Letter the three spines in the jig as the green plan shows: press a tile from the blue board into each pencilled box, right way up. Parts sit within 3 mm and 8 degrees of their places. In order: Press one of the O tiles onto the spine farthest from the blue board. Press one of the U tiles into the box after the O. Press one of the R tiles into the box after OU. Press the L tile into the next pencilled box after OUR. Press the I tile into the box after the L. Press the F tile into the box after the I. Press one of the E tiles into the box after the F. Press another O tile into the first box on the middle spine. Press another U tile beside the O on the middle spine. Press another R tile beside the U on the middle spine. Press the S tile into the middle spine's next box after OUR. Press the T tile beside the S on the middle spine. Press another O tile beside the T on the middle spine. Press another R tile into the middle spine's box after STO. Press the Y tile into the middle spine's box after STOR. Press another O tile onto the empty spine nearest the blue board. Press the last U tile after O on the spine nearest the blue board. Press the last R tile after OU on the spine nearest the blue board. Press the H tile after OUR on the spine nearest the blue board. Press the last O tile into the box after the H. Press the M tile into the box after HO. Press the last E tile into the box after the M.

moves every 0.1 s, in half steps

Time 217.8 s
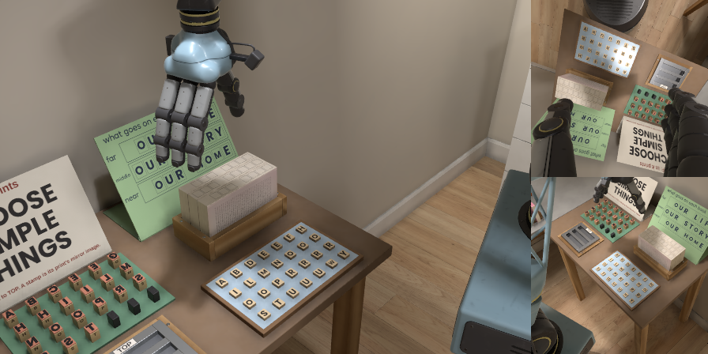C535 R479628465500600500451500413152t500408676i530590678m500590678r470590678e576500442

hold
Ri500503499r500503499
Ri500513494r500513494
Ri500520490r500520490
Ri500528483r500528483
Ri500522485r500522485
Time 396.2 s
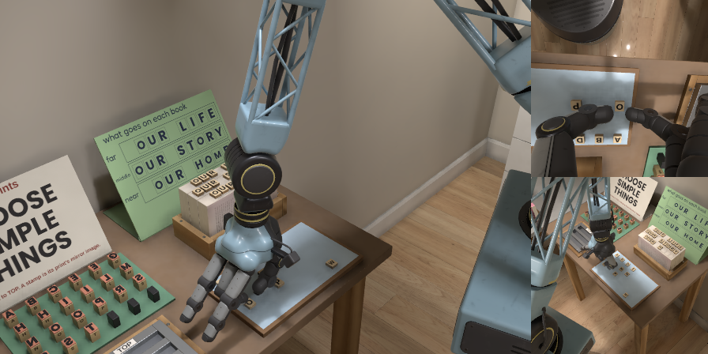C535 R494705443495600496429494430017t500479658i530624657m500519660r470623658e535527452

R496526501
R498518500t500502500m500498500
R502510500t500505500m500495500
R502508500m500495500
Rt500504500m500495500
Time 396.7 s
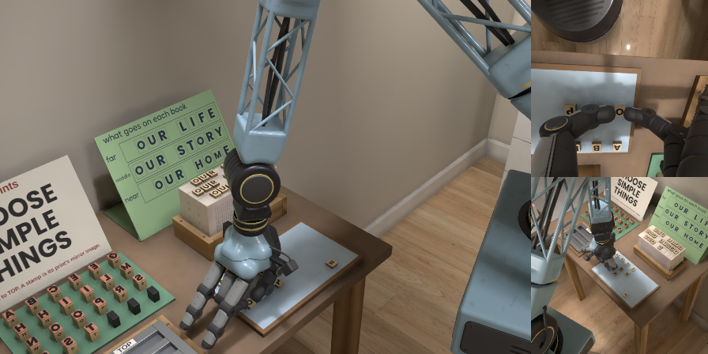C535 R493709443495600496429494430011t500482658i530624657m500516660r470623658e531530452

Rt500499500m500499500
Rt500501499i500498502m500496498r500499501
Ri500494505r500496504
Ri500493506r500494505
Rt500501499i500493506r500494505
Ri500493505r500494504
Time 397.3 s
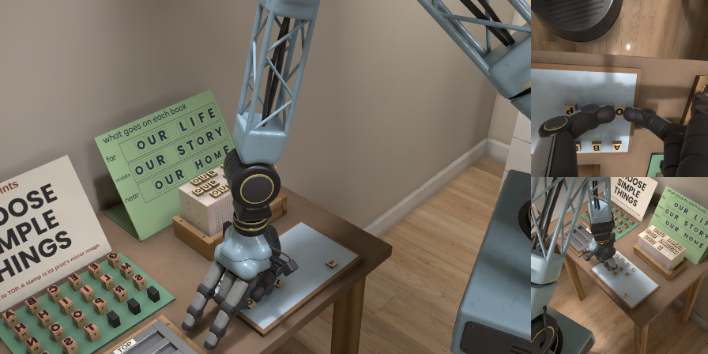C535 R493709443495600496429494430011t500482658i530618663m500516660r470618663e531530451

Ri500495503r500495504
R502500500i500497502r500496503
R502492500i500495503r500495503
R502482502i500493504r500499501
R502466513t500502500i500495503m500496499r500499501
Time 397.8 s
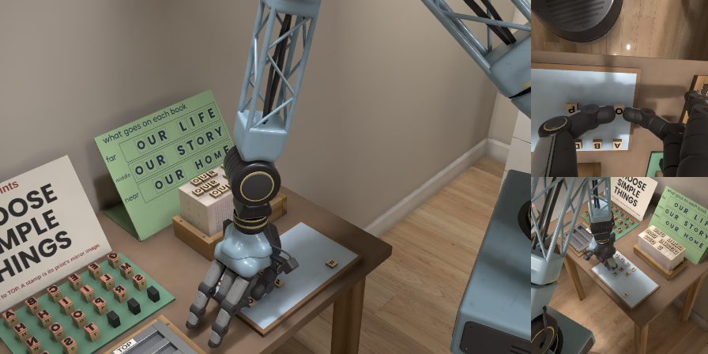C535 R493708443495600496428494430010t500482657i530611668m500515660r470611668e533529452

R500452529498500502500t500502499i500496502r500498501
R501442553r500501499e567466542
R501438574498500502500t500503499e569464532
R502438582498500502500r500499500e570466529
R503438584498500502500e570472535
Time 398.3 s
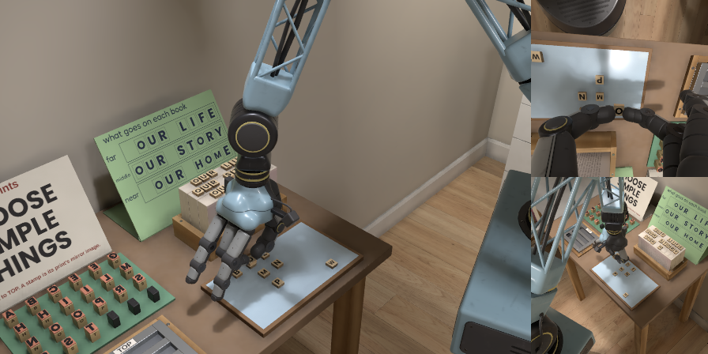C535 R494692458494600495429492430009t500482658i530605671m500515660r470612667e550520460

R503438586498500502500e572478539
R504438589496500501500r500496503e570482539
R504444593497500504500e565488540
R503452597497500504500e557496540
R503464603r500499500
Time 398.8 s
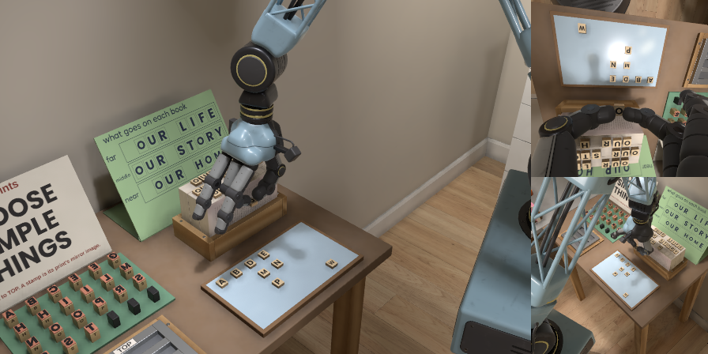C535 R495676483491599492429488430009t500482658i530605671m500515660r470606671e568515470

R503474605498500502500
R503484595498500502500
R504492580
R500500559500500502500
R500506539
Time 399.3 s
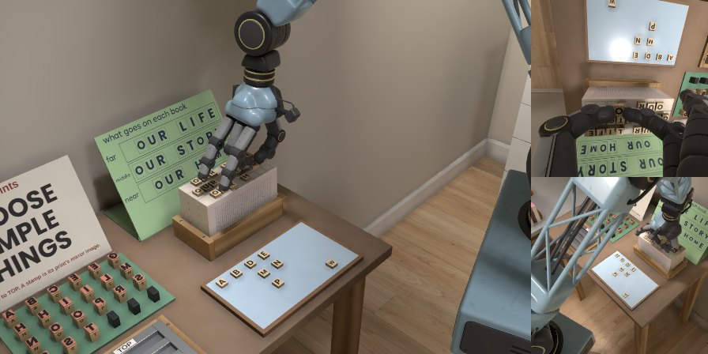C535 R496672506490599490430486430009t500482658i530605671m500515660r470606670e575520481

R500510522
R498510508
R498508502
hold
hold
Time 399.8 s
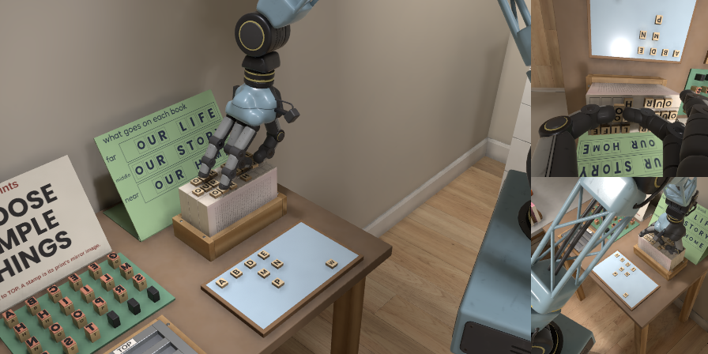C535 R496674509490599490430486430009t500482658i530605671m500515660r470606670e575522483

R500500500
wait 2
R500512500
R502524498
R500526500
R500518500
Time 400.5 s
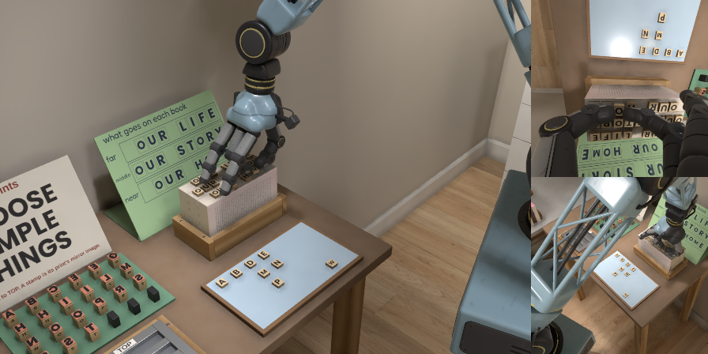C535 R496678510490599490429486431009t500482658i530605671m500515660r470606670e573524485

R500512498
R500508498
hold
Rt500502499m500497499r500499500
Rt500501500m500499500r500499500
Rt500499500m500501500r500501500
R500506500498500500500r500501500
Rt500498500
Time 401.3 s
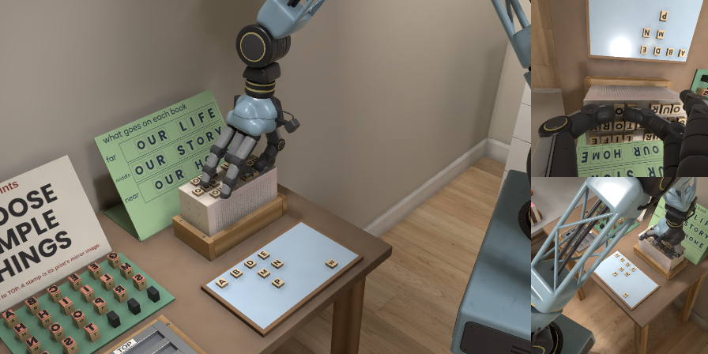C535 R496680510490599490429486431010t500481658i530605671m500515659r470607670e573525486

Rm500502501
Rt500497500m500503501
Rm500504502
R500500500
R500494498m500505503
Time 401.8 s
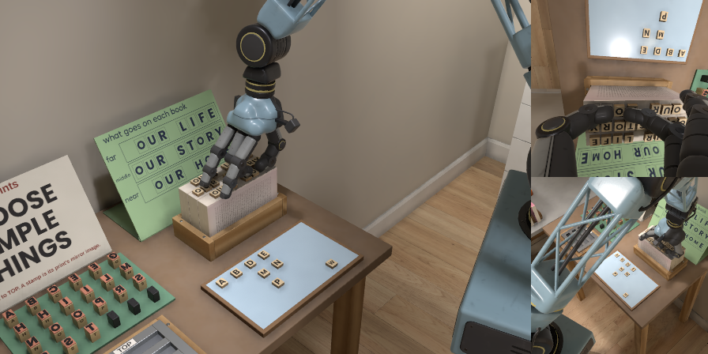C535 R496680510490599490429485431013t500479657i530605671m500516658r470606670e573525486

R500488500
R509492508m500502501
R515500515t500501500i500509494m500500499r500509494
R512510513i500513492m500499499r500513491
R503514505i500513492r500514490
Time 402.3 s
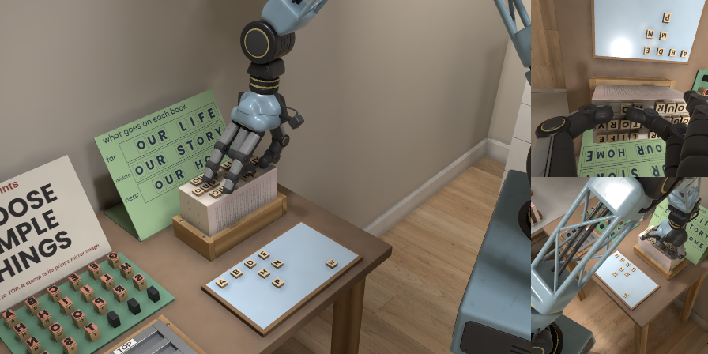C535 R498679512490599490429485431017t500479658i530612666m500519660r470613666e575524486

R500510498i500510492m500499500r500510492
Ri500506495
R502506500i500504497
Rm500500502
R502504500m500500503
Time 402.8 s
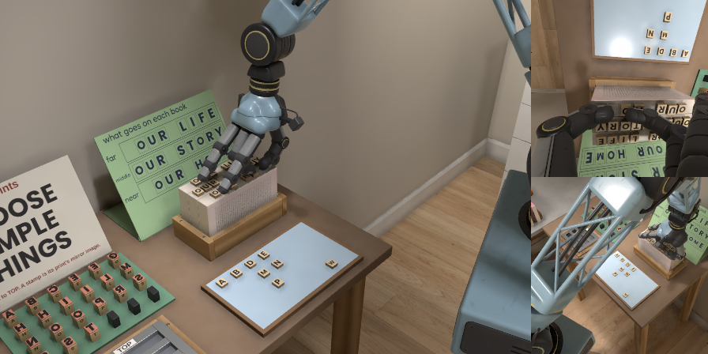C535 R498680512490599490430485431016t500479658i530622659m500519658r470623658e574525487

R502492500i500501499
R501478496t500499500m500501503
R502468480502500498500
R504468458m500500499r500501499
R504482429503500496500i500501499
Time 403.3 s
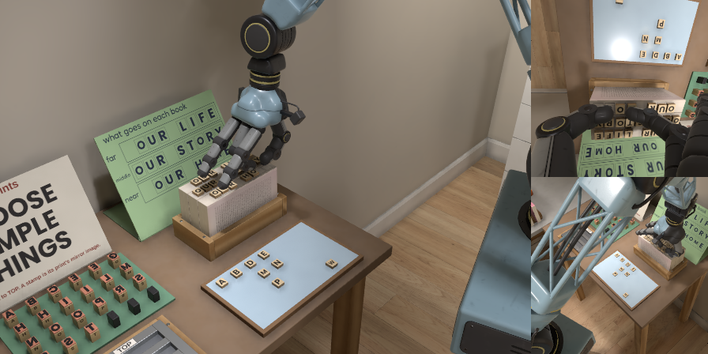C535 R498674507490599491429486431017t500479658i530624658m500519661r470623658e576520481

R504500411503500496500r500501499
R504518403503500496500
R505528405503500496500
R504544413503500495500
R502558419503500495500
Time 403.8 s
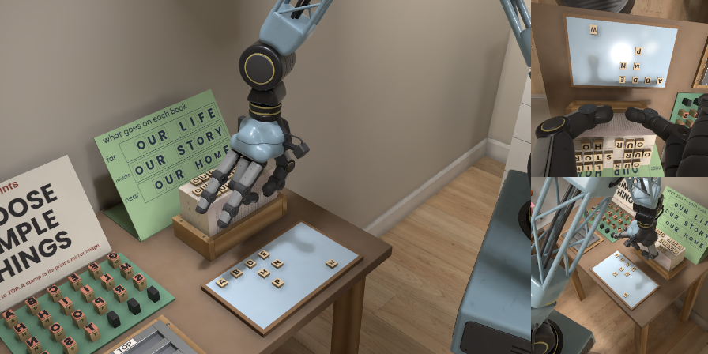C535 R499680483494600494429491430017t500479658i530624657m500519660r470624657e567516469

R503566425503500496500
R504566429503500496500
R504562442503500496500
R501558453505500497500
R501546474
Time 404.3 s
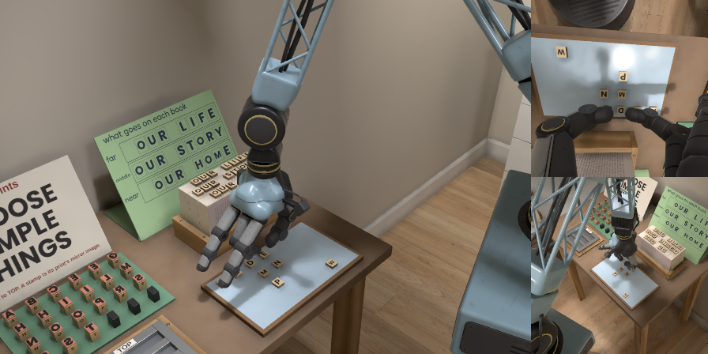C535 R500697465497600497428496430017t500479658i530624657m500519660r470624657e548522461

R501534486502500498500
R503522496
R500514498
R500508500
hold
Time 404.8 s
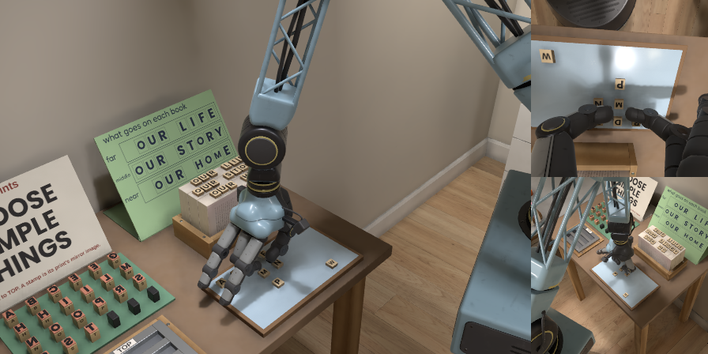C535 R500704463498600498428497430017t500479658i530624657m500519660r470624657e541526460

hold
R500500500
hold
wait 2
R500512500
R500526500
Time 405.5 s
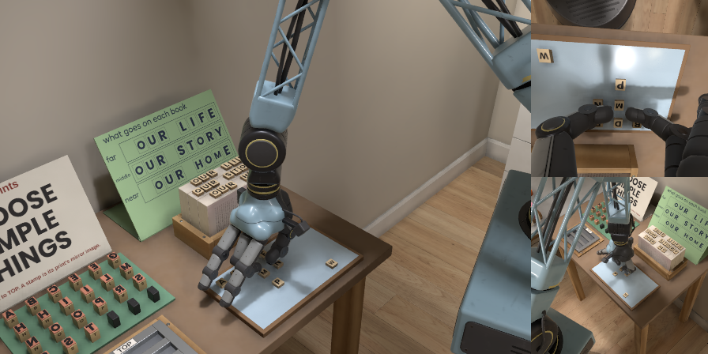C535 R500705464498600498428497430017t500479658i530624657m500519660r470624657e541527460

R500526500
R500518500t500502500m500498500
R500512502t500505500m500495500
Rm500495500
R500508500m500495500
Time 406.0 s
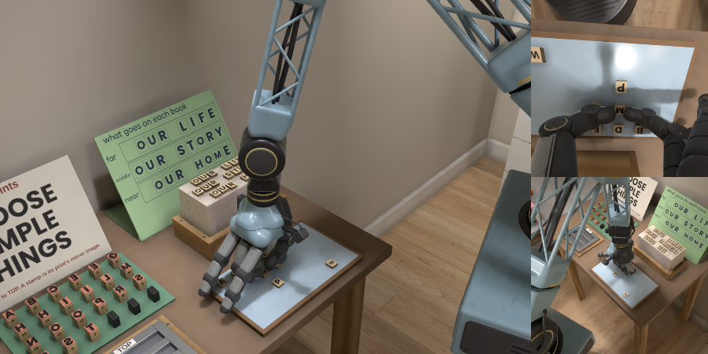C535 R500709464498600498428497430010t500482657i530624657m500516660r470624657e537530460

Rt500498501m500499499
Rt500499500i500498502m500496498r500498502
Ri500493506r500494505
Rt500500501i500493506m500496498r500493506
Ri500492506r500492506
Ri500492506r500492506
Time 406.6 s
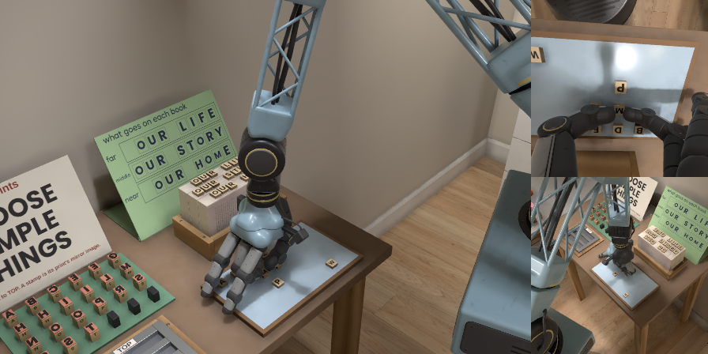C535 R500709464498600498428497430010t500482656i530617663m500515660r470618663e537530460

Ri500492506r500492506
Ri500492505r500493505
R502498500i500495503r500493504
R502486502
R500468510t500502500i500496502r500496502
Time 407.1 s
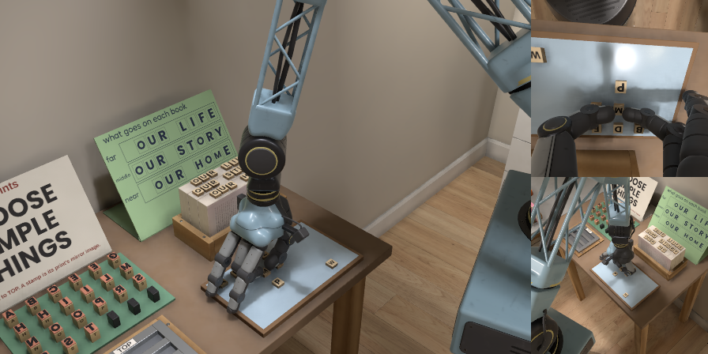C535 R500708464498600498428497430010t500481658i530608669m500514659r470607670e538529460

R500448520498500502500t500503499
R500432539497500504500m500497500
R501422557497500504500
R499418565495500503500
R500418569495500503500t500503498m500496498
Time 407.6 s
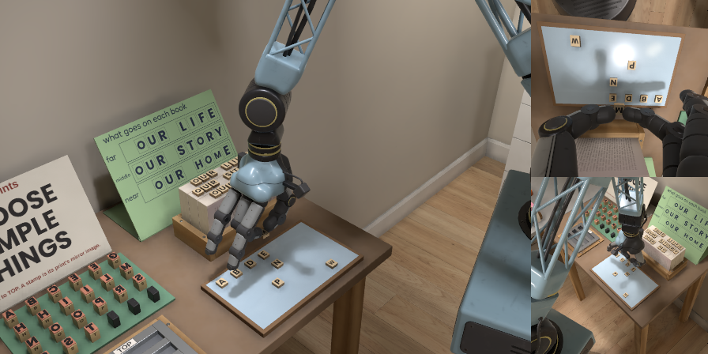C535 R500689475495600496429494430009t500482658i530605671m500514661r470605670e558519467

R500424578495500503500
R499434584495500503500
R497452593495500503500
R498468600495500503500
R499482594495500503500
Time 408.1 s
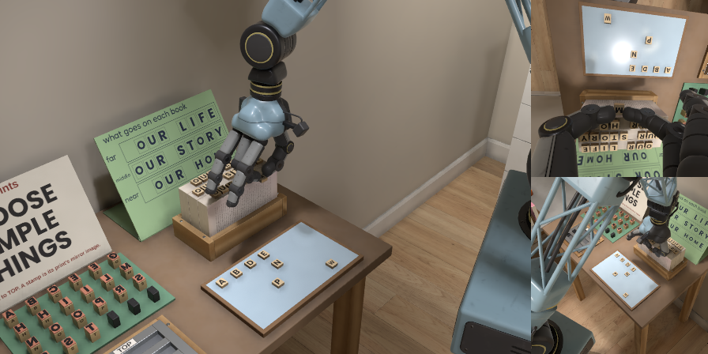C535 R500673499492599492429489430009t500482657i530605671m500515661r470605671e575516476

R498492579497500504500
R498500559
R499506536500500502500
R498510520
R498510508
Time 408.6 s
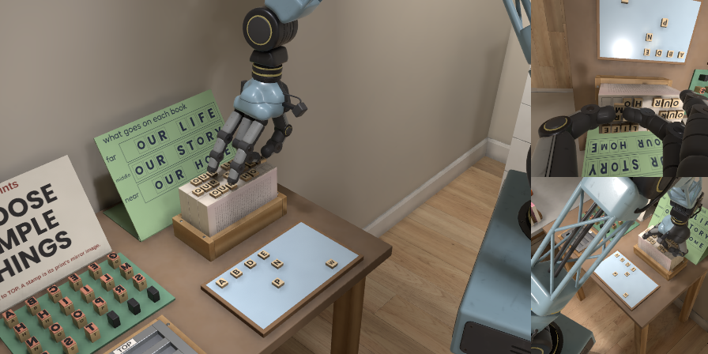C535 R500673513490599490429486431009t500482657i530605671m500515661r470605671e578521484

R498508502
hold
hold
hold
R498512500
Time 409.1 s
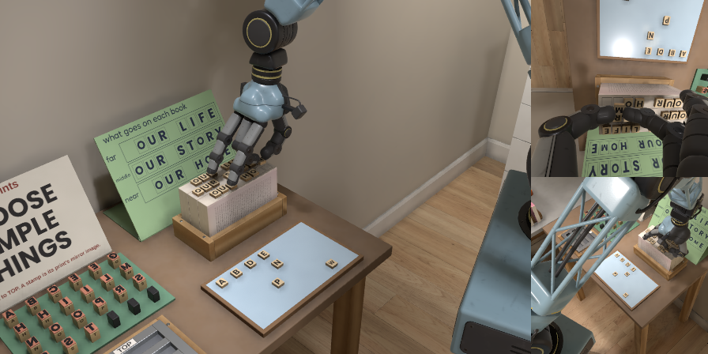C535 R499674513490599491429487431009t500482657i530605671m500515661r470605670e578522485

R498524500
R500526500
R502518500
R500512498
R500508498
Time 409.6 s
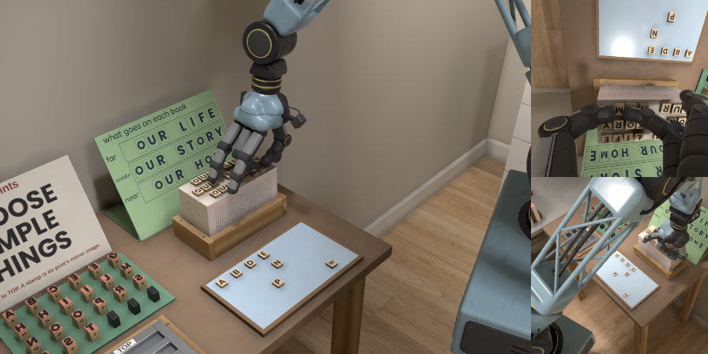C535 R499679513490599491429487431010t500482657i530605671m500515660r470605671e575524487

R500506500
Rt500502499m500497499
Rt500501500m500499500
Rt500499500m500500501
Rm500501500
Rt500498500
Rt500498500m500502501
Rt500498500m500503502
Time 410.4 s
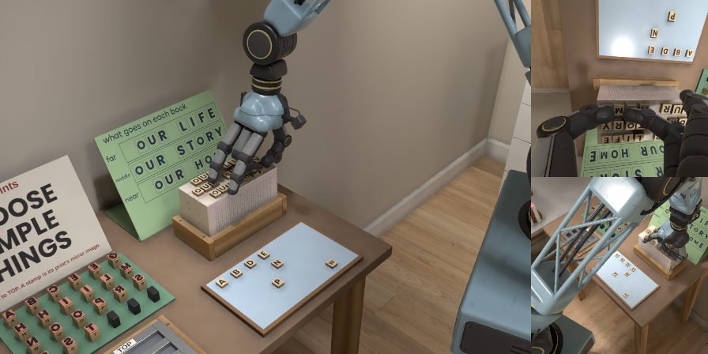C535 R499680513490599491429486431012t500480657i530605671m500515659r470605670e575525487

Rt500499500m500504502
hold
R500494498m500504502
R500488500m500504503
R509492508i500504498m500503501r500503498
R518500514i500511493m500501500r500511493
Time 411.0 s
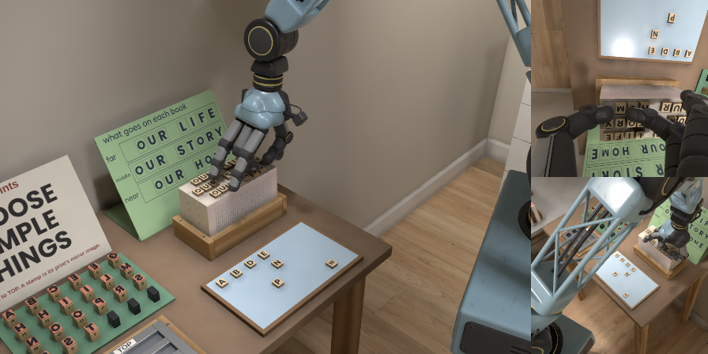C535 R501678514490599491429487431017t500479657i530607670m500520661r470607670e576524487

R514510511i500513491m500499499r500515490
R504514503i500513490r500513490
R498512500i500510493r500509493
hold
hold
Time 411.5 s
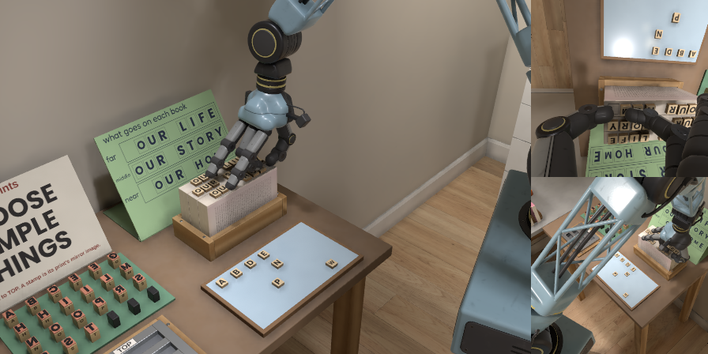C535 R502680515490599491429486431016t500479657i530624658m500518658r470624658e577525488

R502490502m500500503
R501474496t500499501i500501499m500501503r500501499
R503466474m500501501
R506468450
R508484422502500498500m500500499
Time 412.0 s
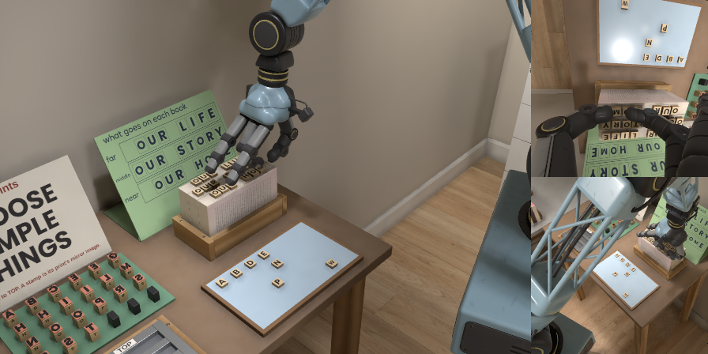C535 R503673508490599491429487431018t500478658i530624657m500519661r470625657e579520483

R508504402503500496500
R502530398
R496552409501500496500
R491574425501500496500
R486584438503500496500
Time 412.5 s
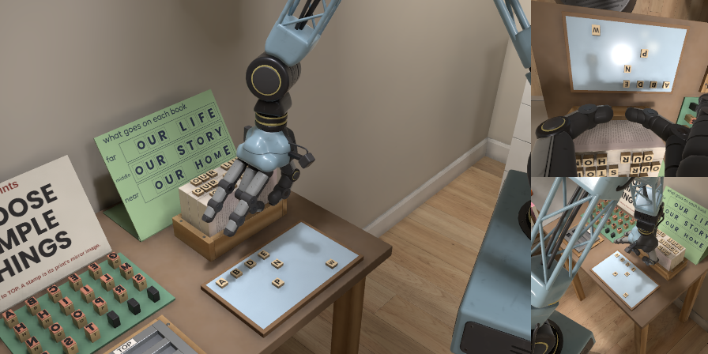C535 R502687484493600493429490431017t500478658i530625657m500519660r470625657e567518474

R489582453
R493570466502500498500
R498552481502500498500
R498536489502500498500
R499524496502500498500
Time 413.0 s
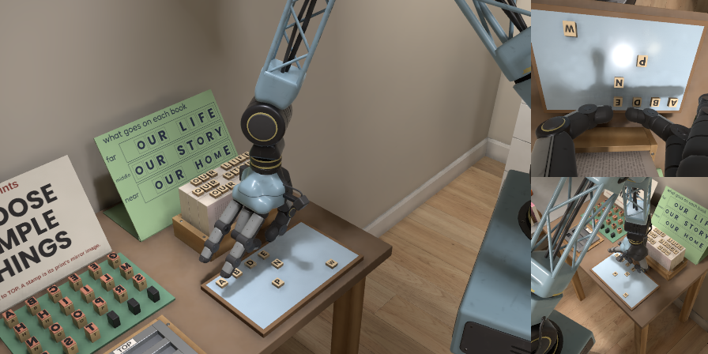C535 R500702477495600495428493431017t500478658i530625657m500519660r470625657e551527473

R500514500
R500506500
R502502502
R500502500
hold
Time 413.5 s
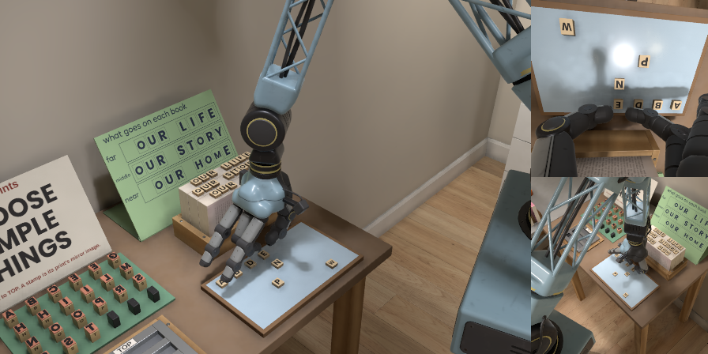C535 R500704477496600495428493431017t500478658i530625657m500519660r470625657e548528472

R500500500
hold
R500502500
R500512500
R500524500
R500524500
R500520500t500502500m500498500
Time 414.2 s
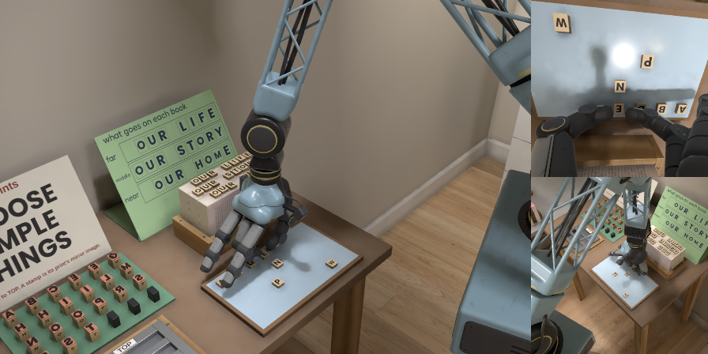C535 R500708477496600495428494431017t500478658i530625657m500519660r470625657e546531473

R500512500t500505500m500495500
R500506500t500505500
Rt500505499m500495500
Rt500500499m500499499
Rt500501498i500495504m500496498r500495505
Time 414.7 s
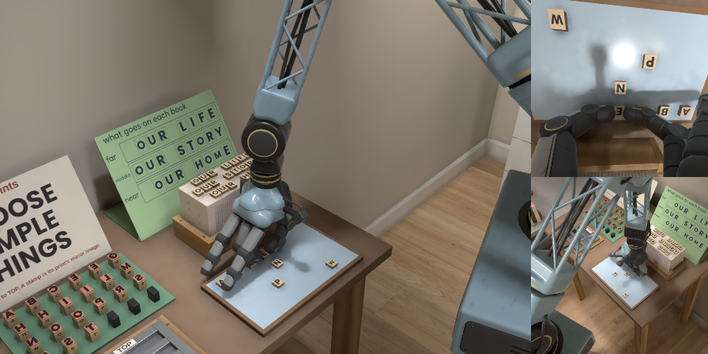C535 R500709477495600495428493431011t500481658i530624657m500516660r470625657e544532473

Ri500493506r500493506
R502502500t500502499i500493506r500493506
Ri500492506r500493506
Ri500492506r500492506
Ri500492505r500494504
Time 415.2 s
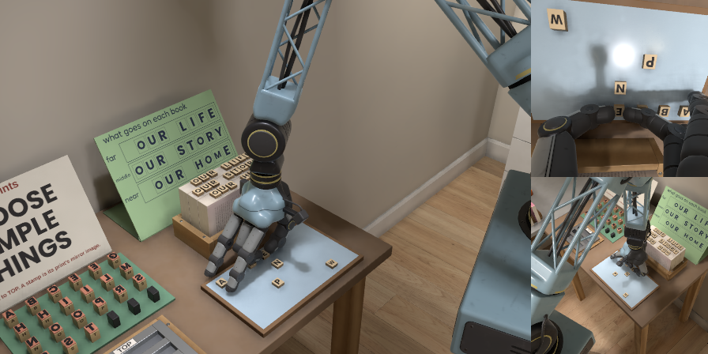C535 R500709477495600495428493430011t500481657i530613666m500515660r470613666e544532473

R500500500i500493505r500498502
R500494500i500494503r500497502
R502484502
R503466507500500502500t500502499i500498501r500498501
R504448511r500498501
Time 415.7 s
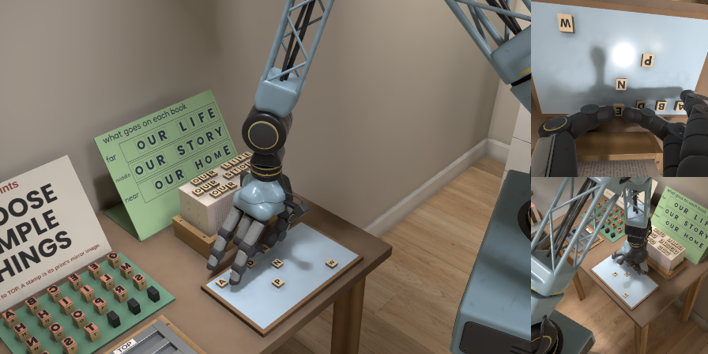C535 R500704478495600495428493431010t500481658i530606670m500514659r470609669e548530473

R508432522498500502500r500498501
R509420535r500497501
R512414543498500502500
R513414546497500504500r500498501
R511420555495500503500
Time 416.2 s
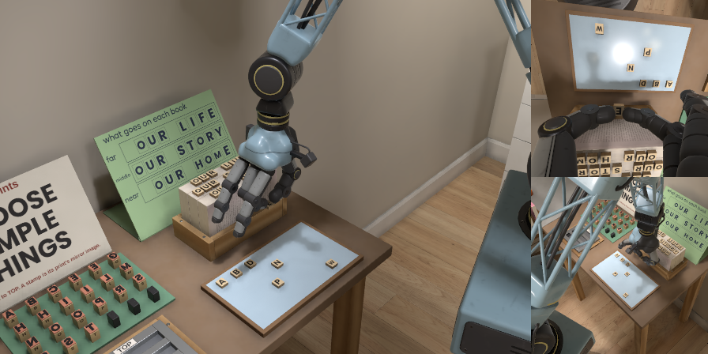C535 R503682488492600494429490431010t500481658i530606671m500514660r470606670e568518473

R509430567
R504452582496500501500
R498472591497498504500
R496488589497500504500
R497496573
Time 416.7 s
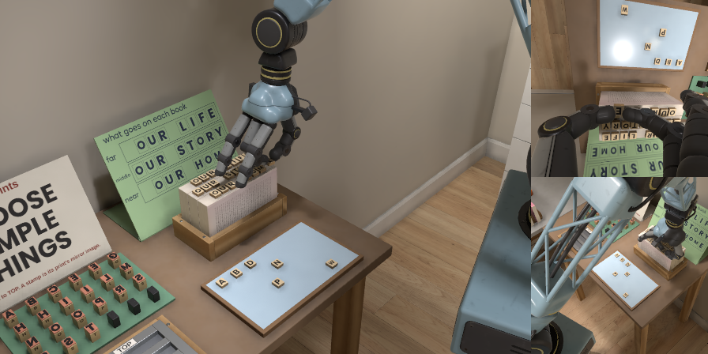C535 R504672510490599491429487431010t500481658i530606671m500514660r470605671e581518481

R497502553498500502500
R497508534
R498510520
R499510506
R498506502
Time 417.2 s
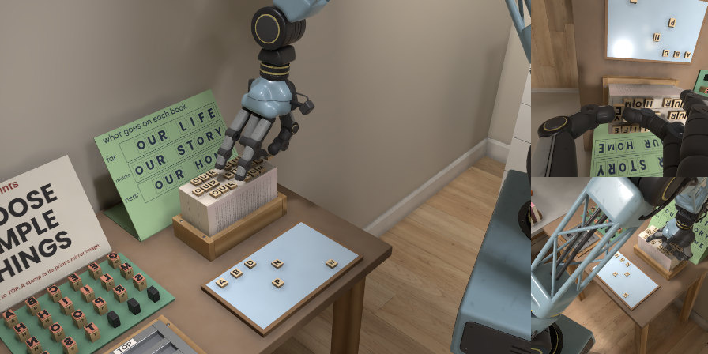C535 R503674517490599490429486431010t500481658i530606671m500514660r470605671e581522487

hold
R500500500
hold
hold
hold
R500512498
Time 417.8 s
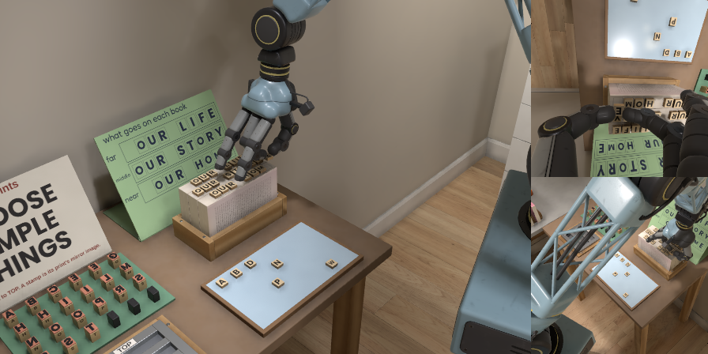C535 R503674517490599490429486431010t500481658i530606671m500514660r470605671e581522487

R498524498
R498526498
R498520498
R500512498
R500508500
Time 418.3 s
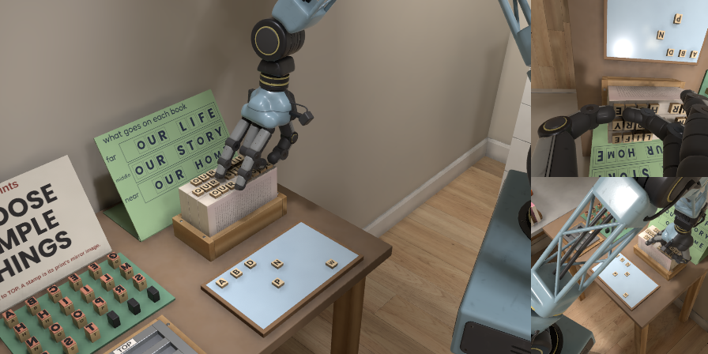C535 R503680516490599490429486431010t500481657i530606671m500515659r470605671e579525489

hold
Rt500502500
Rt500501500m500499500
Rt500499500m500500501
Rm500501500
Rt500498500
Rt500498500m500502500
Rt500498500m500502501
R500494500t500499500m500503502
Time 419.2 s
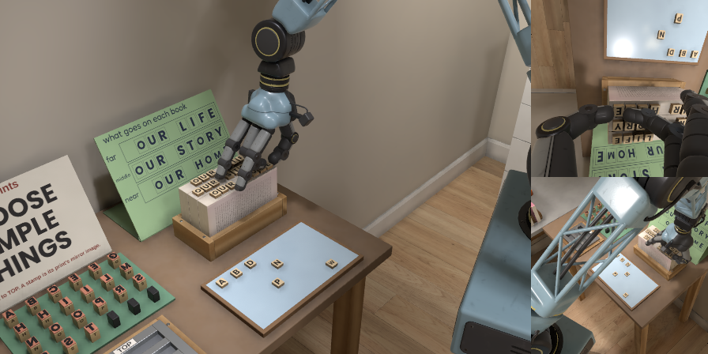C535 R503680516490599490429486431013t500479657i530606671m500515658r470605671e579525489

R502488502
R511492508i500504497r500504497
R515500515i500511493r500512492
R512510513i500513491r500513491
R505514505i500512492r500513491
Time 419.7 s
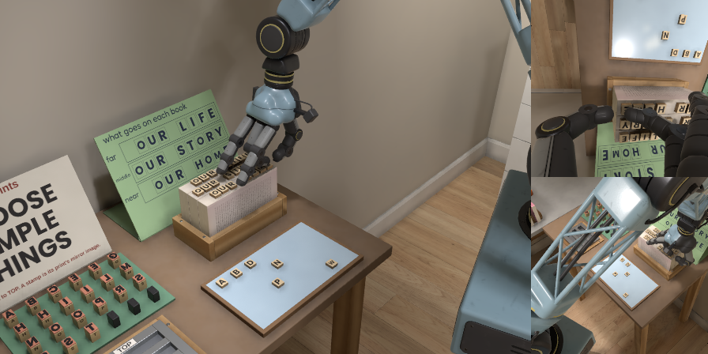C535 R505680519490599490429486431015t500479657i530617663m500518659r470617663e581525490

R500510500i500508493m500501500r500508493
Ri500505496m500501502
Rr500502498
hold
R502504502m500502504
R502494502
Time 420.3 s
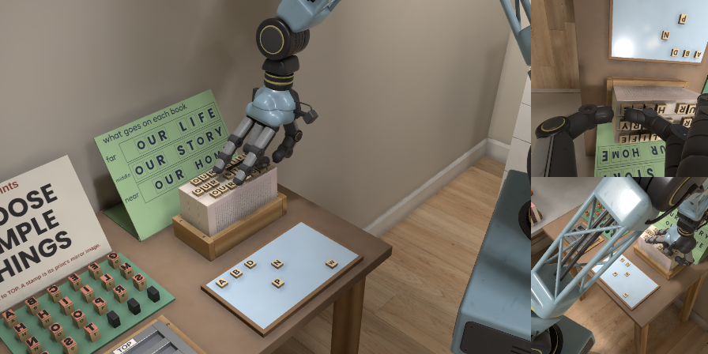C535 R505680519490599490429486431016t500479657i530624658m500518658r470624657e581525490

R500480500t500498500m500505504
R496460497502500498500t500494501i500500499m500509503
R495440495t500491500i500501499m500509499r500501500
R486428489503500496500t500489500m500510498
R478422485505500495500t500488501m500510499
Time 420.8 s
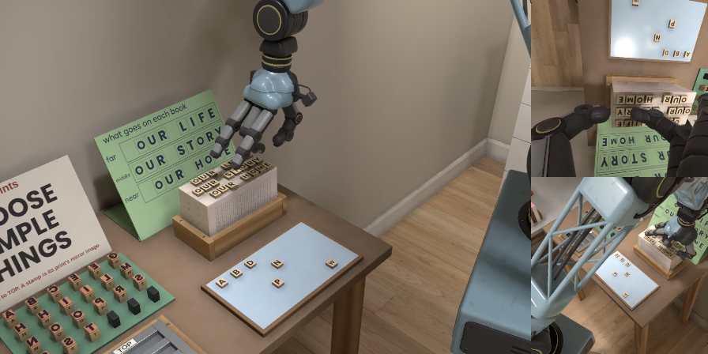C535 R504668518491599492429488431033t500471657i530624657m500528661r470625657e583519483

R469420481505500495500t500488507m500511506
R466424479503500495500t500487512m500511511
R468434479503500495500t500489515m500509514
R469444481505500495500t500489512m500509511
R478458485t500490507m500510506
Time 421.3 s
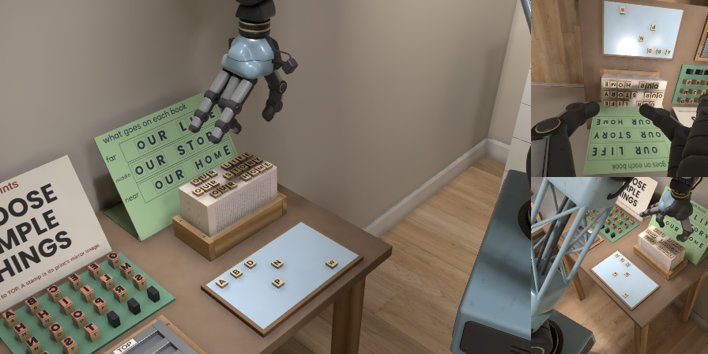C535 R496648513495600497429494430069t500453673i530625657m500545675r470624657e581511470

R486472489503500496500t500491503m500509503
R491482496
R495488497
R498494498t500499500
Rt500499500m500501500
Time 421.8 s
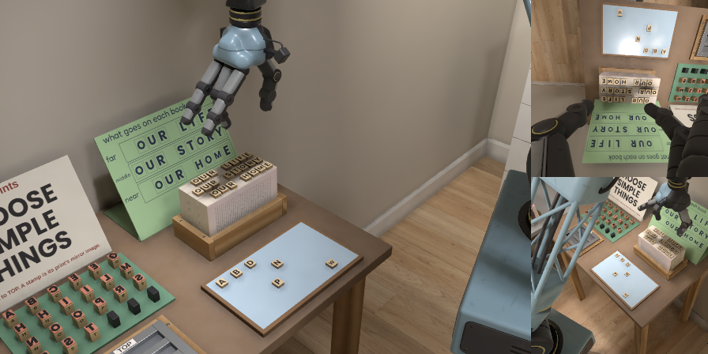C535 R493643511497600498428496430087t500444676i530625657m500554678r470624657e580509467

R498500500
hold
hold
hold
hold
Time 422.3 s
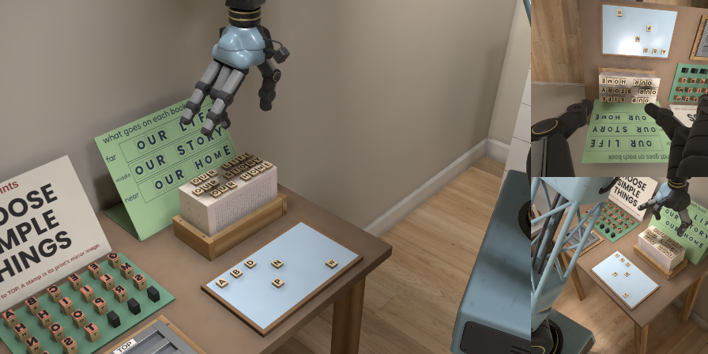C535 R493643511497600498429496430088t500443676i530625657m500554678r470624657e580510468

hold
hold
hold
hold
hold
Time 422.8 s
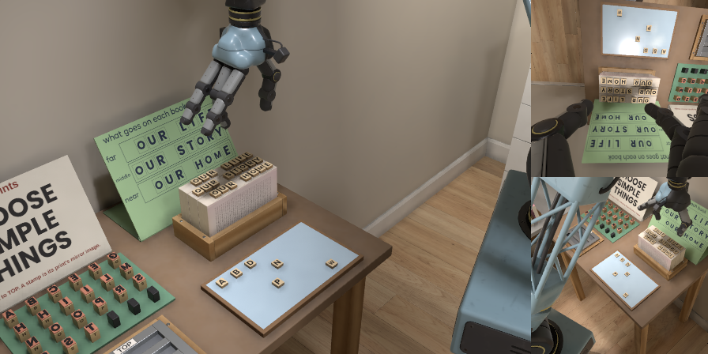C535 R493643511497600498429496430088t500443676i530625657m500554678r470624657e580510468

done
